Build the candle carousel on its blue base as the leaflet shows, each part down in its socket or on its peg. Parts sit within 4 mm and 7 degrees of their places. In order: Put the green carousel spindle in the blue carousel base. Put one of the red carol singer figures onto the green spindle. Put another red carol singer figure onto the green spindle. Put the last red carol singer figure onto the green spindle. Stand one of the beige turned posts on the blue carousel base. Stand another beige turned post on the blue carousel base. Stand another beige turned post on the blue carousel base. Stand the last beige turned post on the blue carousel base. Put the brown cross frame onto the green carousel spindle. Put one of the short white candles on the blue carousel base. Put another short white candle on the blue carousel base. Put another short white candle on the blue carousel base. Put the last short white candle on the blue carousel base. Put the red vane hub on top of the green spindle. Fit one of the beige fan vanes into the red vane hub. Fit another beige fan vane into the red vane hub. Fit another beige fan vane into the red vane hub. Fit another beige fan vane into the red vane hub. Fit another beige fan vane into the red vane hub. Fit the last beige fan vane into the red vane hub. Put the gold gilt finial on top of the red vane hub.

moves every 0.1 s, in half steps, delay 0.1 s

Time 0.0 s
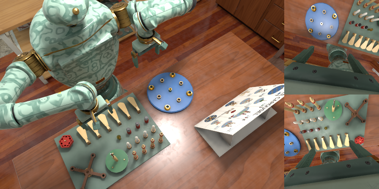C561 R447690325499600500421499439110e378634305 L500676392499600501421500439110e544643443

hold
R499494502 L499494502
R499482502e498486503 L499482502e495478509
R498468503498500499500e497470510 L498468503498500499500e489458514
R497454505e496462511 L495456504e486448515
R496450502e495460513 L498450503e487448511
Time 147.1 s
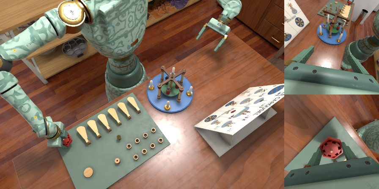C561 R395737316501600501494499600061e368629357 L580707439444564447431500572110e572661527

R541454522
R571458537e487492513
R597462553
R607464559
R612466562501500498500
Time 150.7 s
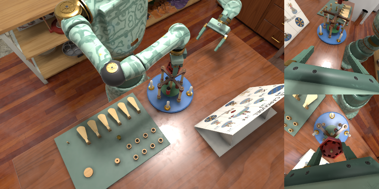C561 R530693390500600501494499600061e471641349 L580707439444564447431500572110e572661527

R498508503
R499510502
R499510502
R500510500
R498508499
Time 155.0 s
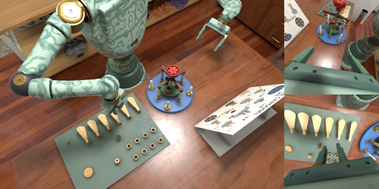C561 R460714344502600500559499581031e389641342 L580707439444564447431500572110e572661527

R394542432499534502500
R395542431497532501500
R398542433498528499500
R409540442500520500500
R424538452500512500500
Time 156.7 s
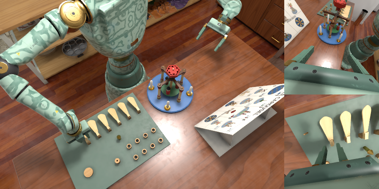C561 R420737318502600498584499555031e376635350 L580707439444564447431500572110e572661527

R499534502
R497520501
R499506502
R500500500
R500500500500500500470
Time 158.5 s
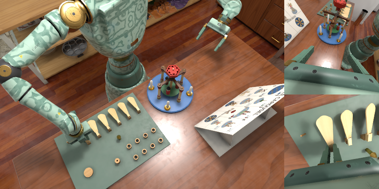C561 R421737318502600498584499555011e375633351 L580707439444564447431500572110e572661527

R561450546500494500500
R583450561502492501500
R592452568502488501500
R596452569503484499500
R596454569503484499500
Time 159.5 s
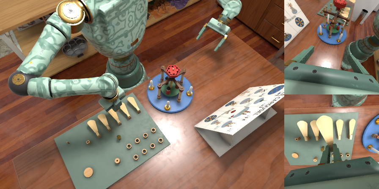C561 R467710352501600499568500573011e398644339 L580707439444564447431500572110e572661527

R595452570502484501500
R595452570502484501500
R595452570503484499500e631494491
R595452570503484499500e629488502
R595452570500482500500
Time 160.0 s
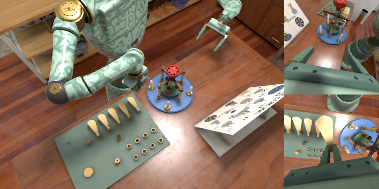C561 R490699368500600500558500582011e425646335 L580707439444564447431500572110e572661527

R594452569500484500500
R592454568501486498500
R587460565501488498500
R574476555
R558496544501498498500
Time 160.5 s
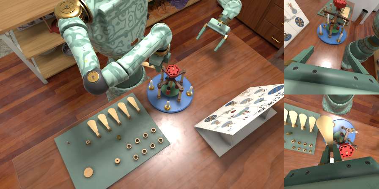C561 R517686388499600500545500589011e463640344 L580707439444564447431500572110e572661527

R536514526501498498500
R516524512
R503518502
hold
hold
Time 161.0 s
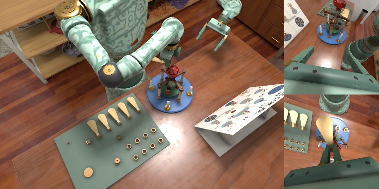C561 R524689393499600501544500590011e468642347 L580707439444564447431500572110e572661527

hold
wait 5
R500502500
R499506502499500497500
R497510501
R498510499
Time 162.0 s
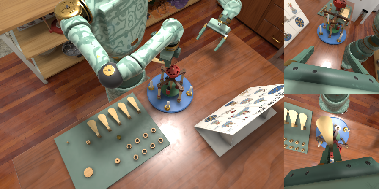C561 R524690394501600500544499590011e468643347 L580707439444564447431500572110e572661527

R500510500
R499510502
R499510502
R497508501
R498508499
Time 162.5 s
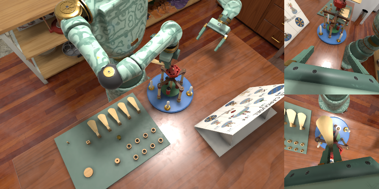C561 R524693393501600500544499590011e468644347 L580707439444564447431500572110e572661527

R498510499
R500508500
hold
hold
hold
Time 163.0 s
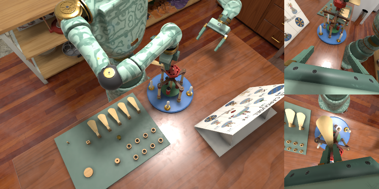C561 R524695393501600500544499590011e467645347 L580707439444564447431500572110e572661527

R499498502498500499510
R499498502498500499509
R498500499500500500500
R498500499
hold
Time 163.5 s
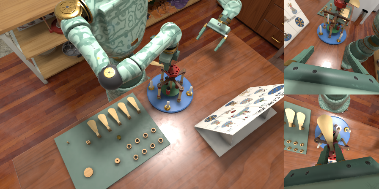C561 R524695393501600500544500590021e467645347 L580707439444564447431500572110e572661527

hold
hold
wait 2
R500484500
R498470499
R490462494
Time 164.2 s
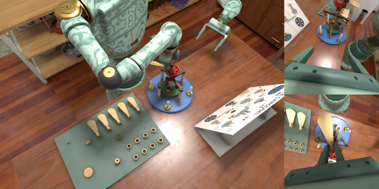C561 R524693393501600500544500590020e467645347 L580707439444564447431500572110e572661527

R474464485
R452486467500504500500
R430512449500506500500e423516461
R415534436500512500500
R408544432500516500500
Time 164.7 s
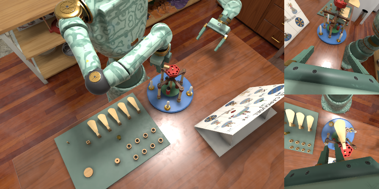C561 R509691383502600500549499587020e451644339 L580707439444564447431500572110e572661527

R405548432499518502500
R405548432499518502500
R403550429500518500500
R405548430500518500510
R405548430499520502500
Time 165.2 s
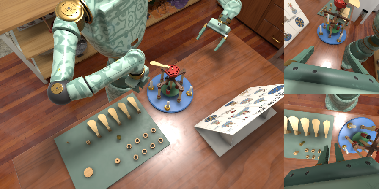C561 R484704364502600500563499578030e416648335 L580707439444564447431500572110e572661527

R405548430499520502500
R404548431498518499500
R404548431498518499500
R405548430499518502500
R405548430499518502500
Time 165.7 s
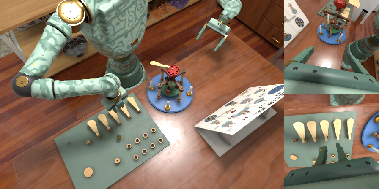C561 R458718345502600499576499565030e388642343 L580707439444564447431500572110e572661527

R406546431498518499500
R407546433498516499500
R418544442498512499500
R434542451
R458536468499504502500
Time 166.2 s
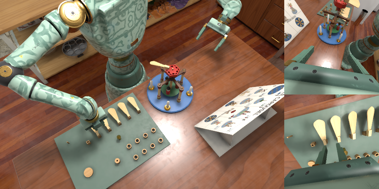C561 R438729330502600499583499556030e378636348 L580707439444564447431500572110e572661527

R477530484499502502500
R491516495
hold
hold
hold
hold
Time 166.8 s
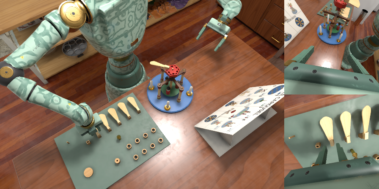C561 R433735326502600498584500555030e378636349 L580707439444564447431500572110e572661527

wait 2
R501518503
R501536503
R500542500
R500536500
R499522502
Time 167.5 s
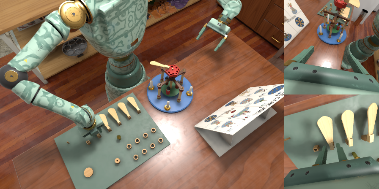C561 R434743326502600499584499555030e381641347 L580707439444564447431500572110e572661527

hold
hold
R500498500500500500470
hold
hold
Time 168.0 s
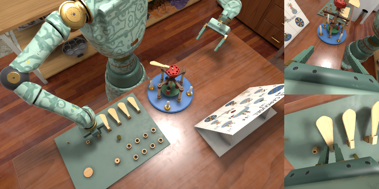C561 R433743326502600498584499555011e381641347 L580707439444564447431500572110e572661527

hold
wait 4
R499492502
R500484500
R500472500
R503464502
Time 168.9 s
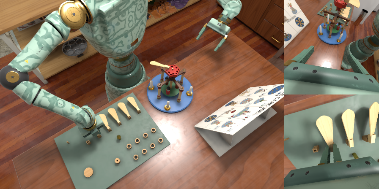C561 R433741326502600498584500555011e381640347 L580707439444564447431500572110e572661527

R518454513500498500500
R540448526500494500500
R567444544500478500500
R590446560500462500500
R598448565500450500500
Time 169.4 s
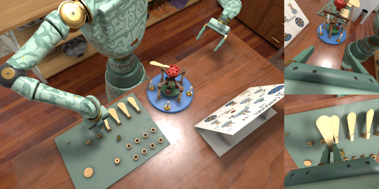C561 R447727336502600498574500568011e382639346 L580707439444564447431500572110e572661527

R600448566500444500500e560528470
R600448566499442502500e574526465
R598448565499442502500
R597448567500442500500
R600448566500442500500
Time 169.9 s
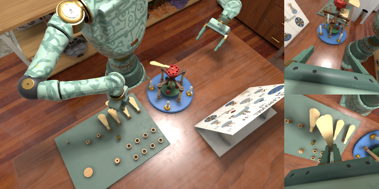C561 R471714351502600498534501594011e397645339 L580707439444564447431500572110e572661527

R599448568500440500500
R601446569500440500500
R599448568500442500500
R598448565499444497500
R598448565499444497500
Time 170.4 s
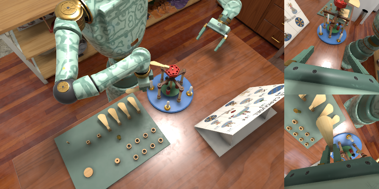C561 R498700369503600498478502598011e429645335 L580707439444564447431500572110e572661527

R594448565501448498500
R585456560501462498500
R574466551499476497500
R553486536
R532504521501498498500
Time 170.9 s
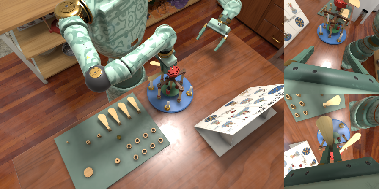C561 R521688385504600499445503583011e459637341 L580707439444564447431500572110e572661527

R514508508
hold
hold
R497500501
hold
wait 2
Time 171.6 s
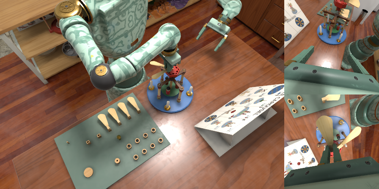C561 R523690387504600499445503584011e463638343 L580707439444564447431500572110e572661527

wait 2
R498502499
R498506499500498500500
R498508499
R500508500
R500510500
R499510502
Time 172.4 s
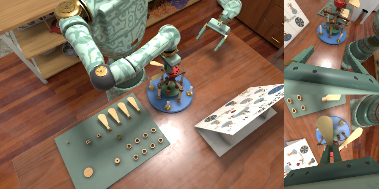C561 R523692386504600500445503583011e463639343 L580707439444564447431500572110e572661527

R499510502
R500508500
R500508500
R500510500
R500508500
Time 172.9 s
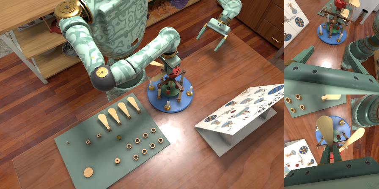C561 R523694386504600500444503583011e463641344 L580707439444564447431500572110e572661527

hold
hold
R498500499500500500510
R498500499500500500509
hold
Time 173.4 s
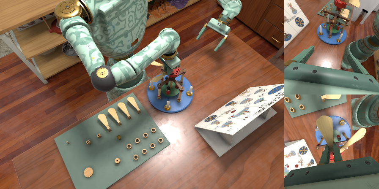C561 R523695386504600500445503583021e462641344 L580707439444564447431500572110e572661527

R499498502
hold
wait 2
R500484500
R497468501
R490452497
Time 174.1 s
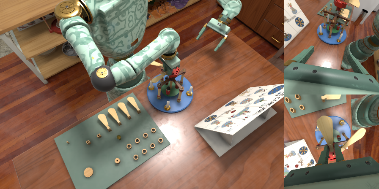C561 R523694386504600500445503583020e463640344 L580707439444564447431500572110e572661527

R480446491
R460458477500508500500
R439482462500518500500
R423512450500534500500
R412532441501550503500
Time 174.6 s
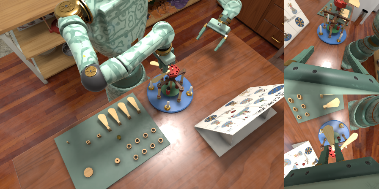C561 R513684380505600499453503588020e449635337 L580707439444563447431500572110e572661527

R408542439502558504500e392536478
R408544439502562501500e387534487
R406544439502562501500e382528495
R406542439501560503510
R408542439501560503500
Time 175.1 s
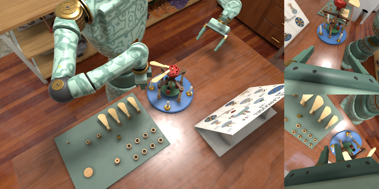C561 R489695363503600499506501600020e418643334 L580707439444564447431500572110e572661527

R410542440500560500500
R410542440500560500500
R410542440502560501500
R409548442502560501500
R413554444500558500500
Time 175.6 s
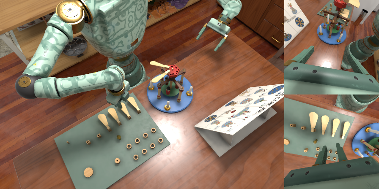C561 R464707347502600499559500580030e390641342 L580707439444564447431500572110e572661527

R421566449500550500500
R433578456500538500500
R452582467500522500500
R472576481
R486560492
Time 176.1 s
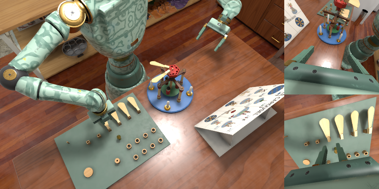C561 R447727335502600499584499555030e383640346 L580707439444564447431500572110e572661527

R496538500
R497518501
R500506500
hold
hold
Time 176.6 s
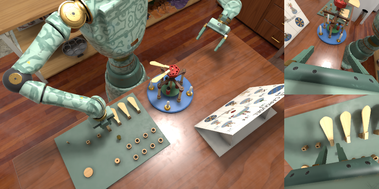C561 R446735335502600499583499555030e384642345 L580707439444564447431500572110e572661527

hold
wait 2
R501518503
R501536503
R499540502
R500534500498502499500
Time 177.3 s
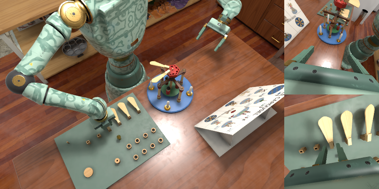C561 R446741335502600499583499555030e386645345 L580707439444564447431500572110e572661527

R500520500
R499506502
hold
R500498500500500500470
hold
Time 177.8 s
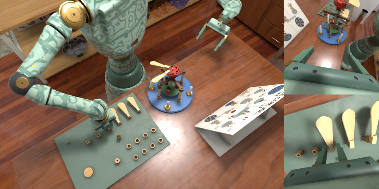C561 R446743335502600498584499555030e386647345 L580707439444564447431500572110e572661527

hold
hold
hold
hold
hold
hold
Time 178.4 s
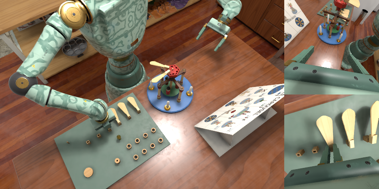C561 R446743335502600498584499554011e386647345 L580707439444564447431500572110e572661527

R499494502
R500486500
R500472500
R502454501
R505434503
R510416506500496500500
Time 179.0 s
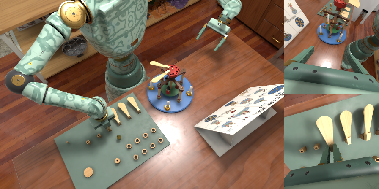C561 R447734335502600498584499555011e384642346 L580707439444564447431500572110e572661527

R529400515502484501500
R545394526501466503500
R559402535501442503500
R567420540501424503500e545506475
R576434545501414503500e563510468
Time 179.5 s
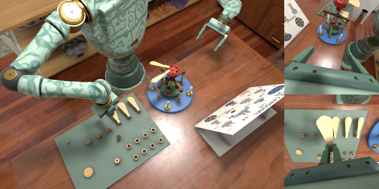C561 R459708342502600498555500583011e387639343 L580707439444564447431500572110e572661527

R580442545499412502500
R584450547499412502500
R584454550499414502500
R584456550499414502500
R585456548500414500500
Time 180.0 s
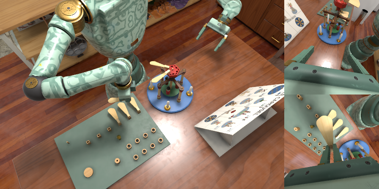C561 R481695355501600498477502597011e411641335 L580707439444564447431500572110e572661527

R584458550500414500500
R584458550498414499500
R584456550498414499500
R586456551499412497500
R584458550499414497500
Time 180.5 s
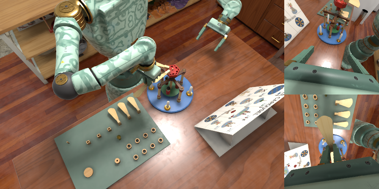C561 R504683368502600498413503549011e439633334 L580707439444564447431500572110e572661527

R584462550499418497500
R588474552499430497500
R586492551499448497500
R569524541499470497500
R546552528499488497500
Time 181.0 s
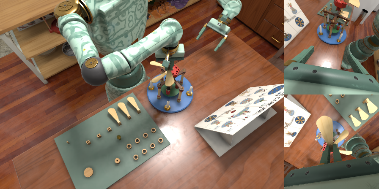C561 R525678380504600499400504497011e459627341 L580707439444564447431500572110e572661527

R522556513
R509544505
R500524500
hold
hold
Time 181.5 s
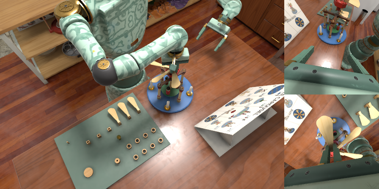C561 R530689383505600499400505494011e466633345 L580707439444564447431500572110e572661527

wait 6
R500502500
R500506500
R500508500498500499500
R500508500
R499510502
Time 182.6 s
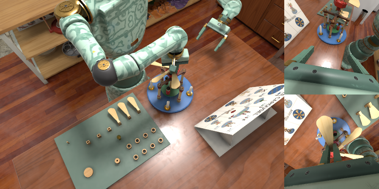C561 R530690383505600499400505494011e466634345 L580707439444564447431500572110e572661527

R499510502
R500510500
R500510500
R500508500500498500500
R500508500
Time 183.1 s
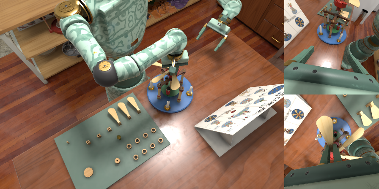C561 R530693383505600499400505494011e466635345 L580707439444564447431500572110e572661527

R500508500
hold
hold
hold
R497498501500500500510
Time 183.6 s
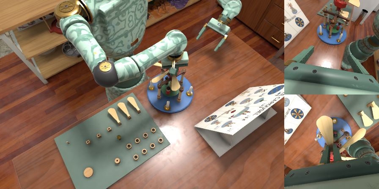C561 R530695383505600499400505493011e466636345 L580707439444564447431500572110e572661527

R497498501500500500509
hold
R500500500
hold
hold
hold
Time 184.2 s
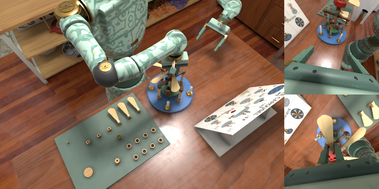C561 R530695383505600499400505493020e466636345 L580707439444564447431500572110e572661527

R499484502
R497468501
R489450496e490478494
R478444489
R456460476500496500500
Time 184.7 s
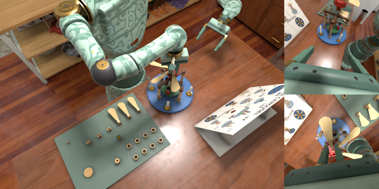C561 R528685382505600499400505493020e463631343 L580707439444564447431500572110e572661527

R434484466499492502500
R415510455501486503500
R403530447501480503500
R396542443498476503500
R395546442498476503500
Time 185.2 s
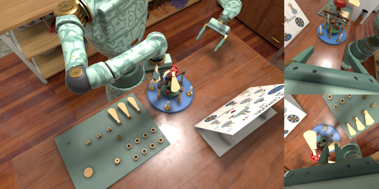C561 R505689369505600499402504478020e440631335 L580707439444564447431500572110e572661527

R396546443500476504500
R396546443500476504510
R399548443498476503500
R400552445498476503500
R405560448498478503500
